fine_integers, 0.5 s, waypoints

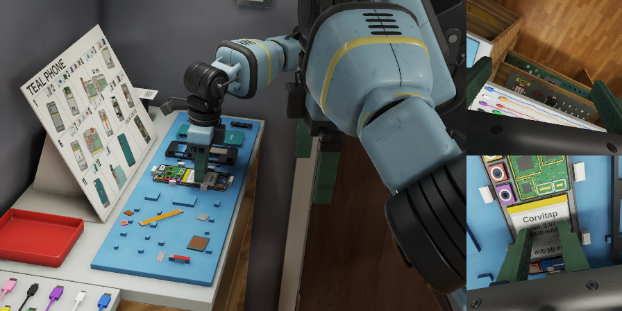R 424 -396 31, 0 0 -100, -25 -97 0, 30. L 330 157 335, 0 0 -100, 0 100 0, 110. Base. Camera 538 923 744, -12 -88 -45, -99 10 7
42405,-39555,3070,-31152,3999,-32,3026,32965,15720,33496,-2,31407,-19,11000,0,0,0

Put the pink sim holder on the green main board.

44682,-37006,4947,-31262,3029,72,1819,33036,15671,33492,-2,31414,-13,11000,7,-1,1
